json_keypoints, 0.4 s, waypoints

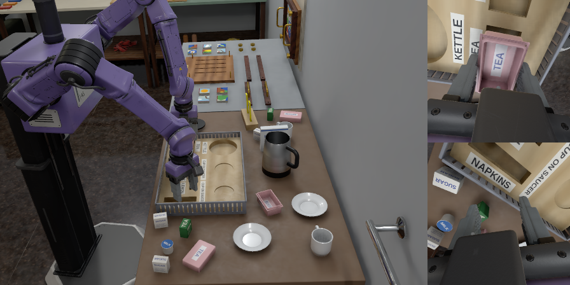R 487 -224 104, 0 0 -100, 58 82 0, 56. L 415 117 81, 0 0 -100, -99 -15 0, 55. Base. Camera 769 -1174 937, -16 82 -56, 99 16 -5
{"right": {"points": [487.4, -225.0, 224.3, 465.1, -255.5, 104.3, 508.9, -193.4, 104.4]}, "left": {"points": [414.9, 116.7, 200.8, 377.3, 111.5, 80.9, 452.0, 122.7, 80.8]}, "base": [0.0, 0.0, 0.000]}

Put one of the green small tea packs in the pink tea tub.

{"right": {"points": [492.9, -275.7, 221.9, 483.0, -312.4, 101.9, 502.9, -239.2, 101.9]}, "left": {"points": [414.2, 117.8, 186.7, 378.3, 112.4, 66.7, 450.5, 123.3, 66.8]}}
